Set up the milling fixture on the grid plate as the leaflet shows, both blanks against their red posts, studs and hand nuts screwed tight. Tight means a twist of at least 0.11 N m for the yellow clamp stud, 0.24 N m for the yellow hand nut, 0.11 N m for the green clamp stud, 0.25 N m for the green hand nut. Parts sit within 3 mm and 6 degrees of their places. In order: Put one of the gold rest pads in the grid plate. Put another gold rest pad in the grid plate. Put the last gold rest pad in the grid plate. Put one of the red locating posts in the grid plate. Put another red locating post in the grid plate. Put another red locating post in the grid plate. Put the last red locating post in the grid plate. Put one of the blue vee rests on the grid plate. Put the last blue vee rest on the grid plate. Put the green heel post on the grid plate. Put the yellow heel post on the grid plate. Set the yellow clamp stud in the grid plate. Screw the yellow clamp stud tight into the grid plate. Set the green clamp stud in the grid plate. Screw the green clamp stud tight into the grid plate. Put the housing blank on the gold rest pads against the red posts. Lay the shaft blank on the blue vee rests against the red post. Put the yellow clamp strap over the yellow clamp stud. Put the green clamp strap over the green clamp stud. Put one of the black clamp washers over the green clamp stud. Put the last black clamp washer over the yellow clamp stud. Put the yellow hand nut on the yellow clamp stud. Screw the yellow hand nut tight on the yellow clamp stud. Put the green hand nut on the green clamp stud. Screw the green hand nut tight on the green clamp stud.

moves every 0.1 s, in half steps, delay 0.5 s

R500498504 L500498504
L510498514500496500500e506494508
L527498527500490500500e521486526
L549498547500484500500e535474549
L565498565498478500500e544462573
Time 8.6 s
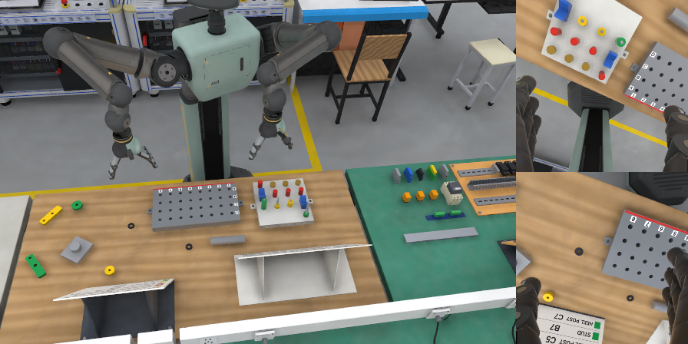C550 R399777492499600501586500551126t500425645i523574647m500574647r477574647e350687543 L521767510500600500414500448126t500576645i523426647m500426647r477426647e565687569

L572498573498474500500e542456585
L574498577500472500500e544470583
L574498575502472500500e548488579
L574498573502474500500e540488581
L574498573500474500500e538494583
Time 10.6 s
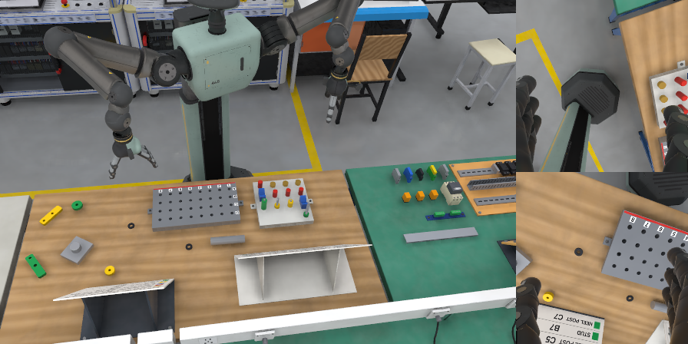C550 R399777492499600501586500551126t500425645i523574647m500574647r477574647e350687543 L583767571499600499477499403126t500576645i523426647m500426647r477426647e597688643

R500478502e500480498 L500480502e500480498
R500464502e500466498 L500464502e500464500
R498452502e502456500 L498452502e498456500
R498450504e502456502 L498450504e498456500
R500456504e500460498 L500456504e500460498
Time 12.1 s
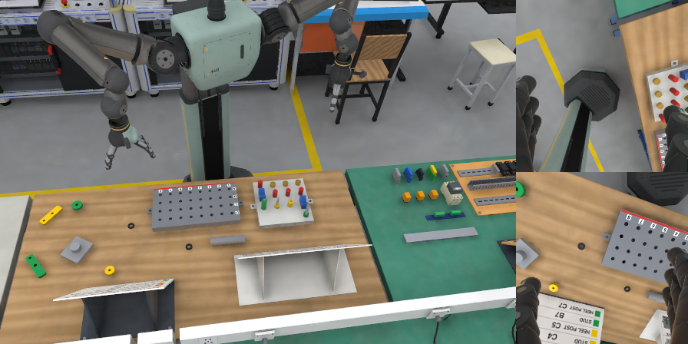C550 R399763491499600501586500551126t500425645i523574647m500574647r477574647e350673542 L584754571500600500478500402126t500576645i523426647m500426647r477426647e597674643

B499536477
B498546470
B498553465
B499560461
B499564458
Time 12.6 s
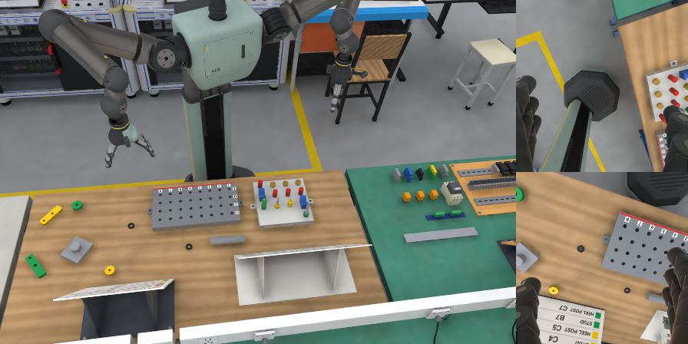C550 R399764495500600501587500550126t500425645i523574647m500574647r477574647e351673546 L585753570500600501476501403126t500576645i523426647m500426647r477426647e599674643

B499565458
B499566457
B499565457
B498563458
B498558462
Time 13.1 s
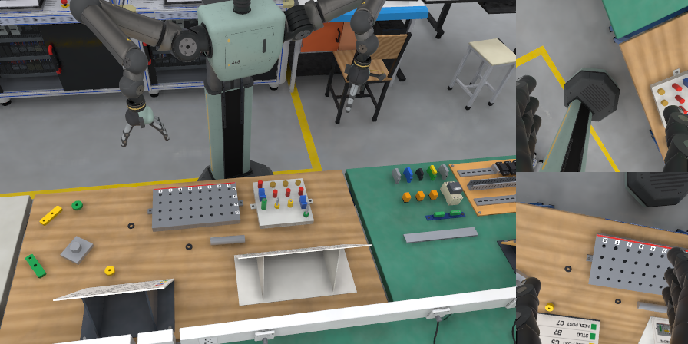C550 R409763518500600501592500538126t500425645i523574647m500574647r477574647e366673572 L604753570500600500464500407126t500576645i523426647m500426647r477426647e624674640

B499552466
B499544472
B499533478
B499524484
B499514491
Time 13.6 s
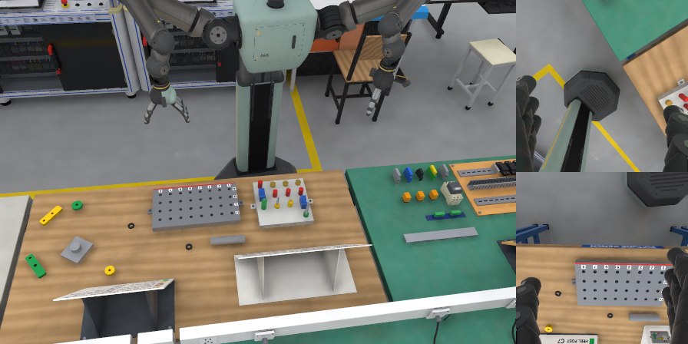C550 R425763545500600501597500523126t500425645i523574647m500574647r477574647e391673606 L625753565500600500449500414126t500576645i523426647m500426647r477426647e656674630

hold
hold
hold
hold
hold
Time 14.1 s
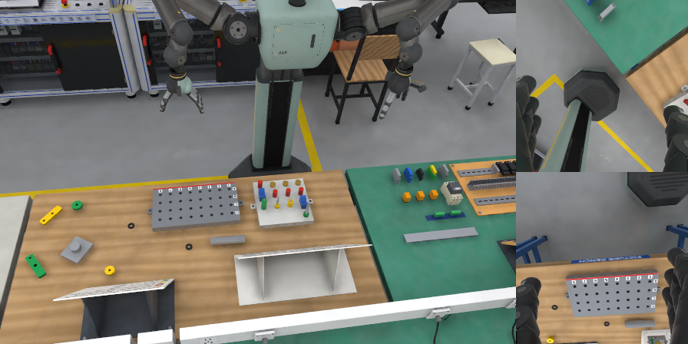C550 R436763559500600501599500514126t500425645i523574647m500574647r477574647e409673624 L637754561499600500442500419126t500576645i523426647m500426647r477426647e675674622

hold
hold
hold
hold
hold
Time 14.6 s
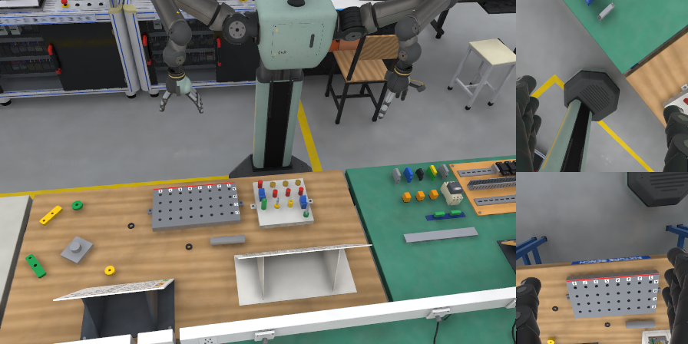C550 R435763559500600501599500514126t500425645i523574647m500574647r477574647e410673625 L636753561500600500442500419126t500576645i523426647m500426647r477426647e676674622

R502502502500500498500
R504506500500502496500
R508510498498504494500e490520496
R512516496498504490500e484530496
R514522494498504488500e482538492
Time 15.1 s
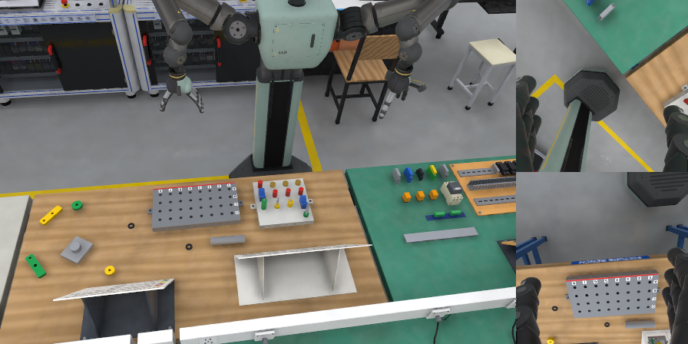C550 R436763559500600501599500514126t500425645i523574647m500574647r477574647e410673625 L637753561500600500442500419126t500576645i523426647m500426647r477426647e677674622

R518526490500504486500e480544488
R526530487500506482500e480552486
R534534483500506480500e478560482
R542536481500504480500e478566478
R550540479500502478500e481572470
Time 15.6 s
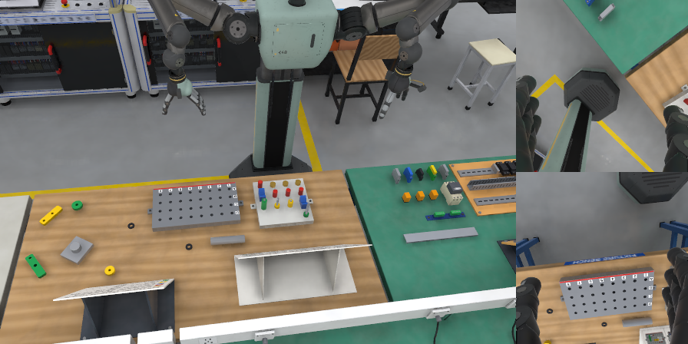C550 R438766558506600500599494512126t500425645i523574647m500574647r477574647e408677625 L637753561500600500442500419126t500576645i523426647m500426647r477426647e677674622

R557540475500502478500e485576464
R567540473502500478500e489580454
R575540472504498478500e495580446
R587540470504496478500e503576438
R595534470504494480500e513570430
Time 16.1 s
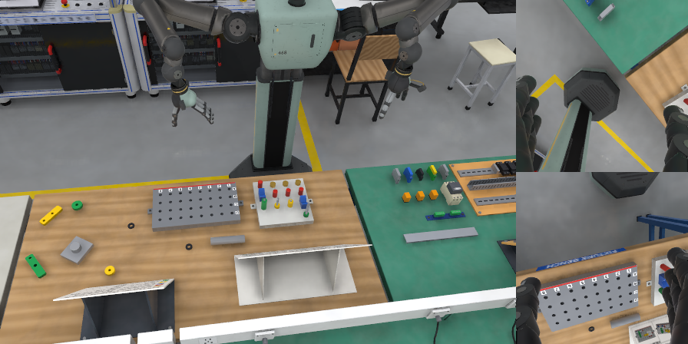C550 R447776553524597499597477508126t500425645i523574647m500574647r477574647e402692621 L637753561500600500442500419126t500576645i523426647m500426647r477426647e677674622

R603532472504490482500e520566422 Le500498500
R607526474504488486500e530560413
R612520476504486488500e538550409
R612520482504484492500e546536407
R612514484502482496500e556524403
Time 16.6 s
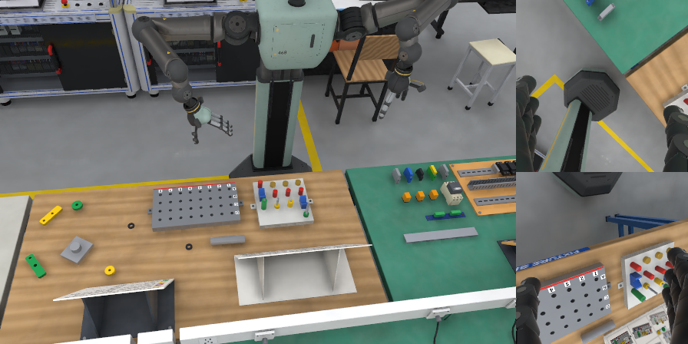C550 R468787544543590503590457509126t500425645i523574647m500574647r477574647e400713608 L637753561500600500442500419126t500576645i523426647m500426647r477426647e677674622

R610510490500480500500e564512403
R604508494500478504500e572502405
R594508494498480506500e574490412
R586506496494480510500e576480420
R574506498492480514500e579470428
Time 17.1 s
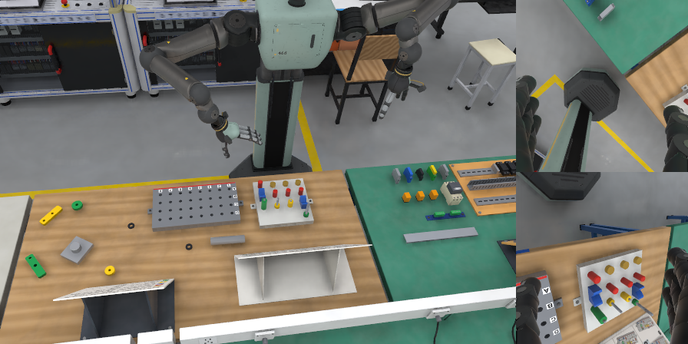C550 R498794537552585513583447518126t500425645i523574647m500574647r477574647e409728584 L637753561500600500442500419126t500576645i523426647m500426647r477426647e676674622

R564506497492482516500e585462430
R556504495490482518500e585458442
R544504493488484518500e581454452 Le500500496
R534504491486486518500e575448462
R528502485484488520500e575448466
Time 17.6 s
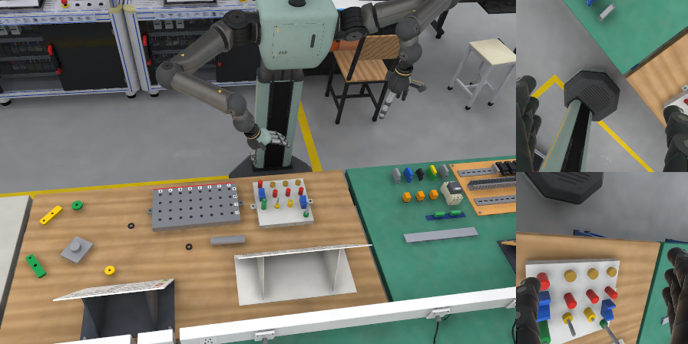C550 R524797535543588521581452535126t500425645i523574647m500574647r477574647e428727559 L637753561500600500442500419126t500576645i523426647m500426647r477426647e677674622

R518502486484490520500e574454476
R514498482484490518500e566452483
R508498482486492516500e556458489
R504496482486494514500e550462493
R500496484488494512500e544470495
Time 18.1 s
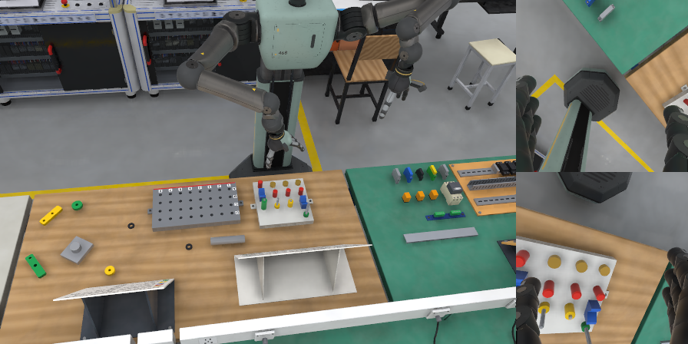C550 R536799532523596517581471552126t500425645i523574647m500574647r477574647e450714544 L637753561500600500442500419126t500576645i523426647m500426647r477426647e677674622

R500494486490496510500e536476497
R498494488492496508500e530480499
R498496492494498506500
hold
hold
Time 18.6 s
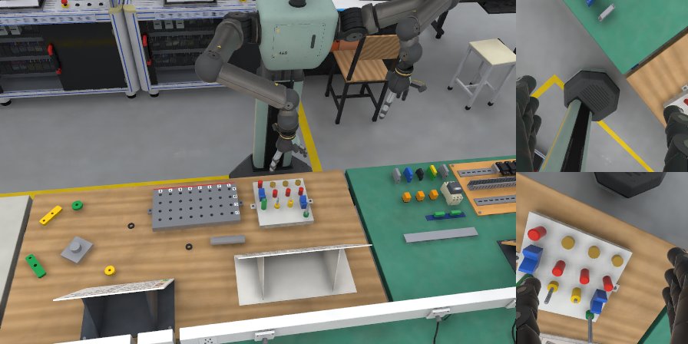C550 R539798526506600505580492560126t500425645i523574647m500574647r477574647e467702540 L637753561500600500442500419126t500576645i523426647m500426647r477426647e677674622

hold
hold
R498498502
R496496502
hold
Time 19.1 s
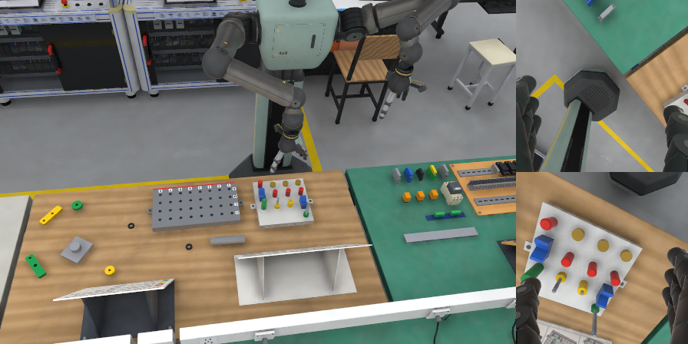C550 R539798523500600500579500562126t500425645i523574647m500574647r477574647e473698540 L637753561500600500442500419126t500576645i523426647m500426647r477426647e677674622

R496498504
hold
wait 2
Ri500505498r500505498
Ri500514493r500514493
Ri500523487r500523487
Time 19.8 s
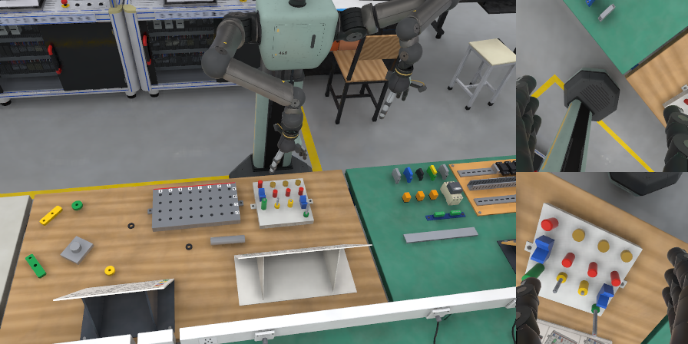C550 R538797523500600501579499562126t500425645i523574647m500574647r477574647e473698540 L637753561500600500442500419126t500576645i523426647m500426647r477426647e677674622

hold
Ri500513491r500513491
Ri500509493r500509493
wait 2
R500480502
R502464502t500502500m500499500
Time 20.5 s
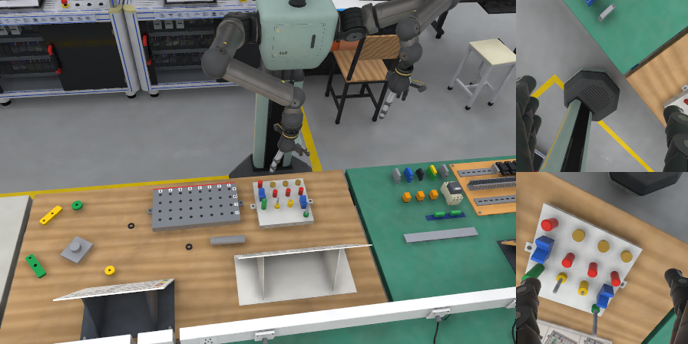C550 R538797523500600501579499562126t500425645i523594636m500574647r477594636e473698540 L637753561500600500442500419126t500576645i523426647m500426647r477426647e677674622

R506472502t500504500m500497500
R508492504t500506502i500499501m500490503r500499501
R508506504t500501500i500499500m500499500r500499500
R510512502t500502499m500499499
R512514504498498500500t500505499i500501499m500497498r500501499
